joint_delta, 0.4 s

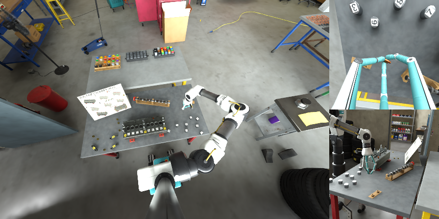R joints 96 62 -116 90 -92 63 141, 543 -359 101, 12 -1 -99, 37 93 3, 7, tips 0 -3 198, 11 6 199, -12 6 199. Torso joints 433. Base. Camera 44 -26 1139, 45 -10 -89, -23 -97 -1

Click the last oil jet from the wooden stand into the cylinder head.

R573457507699408538527493t500503498i490497497m508497497 B500500500
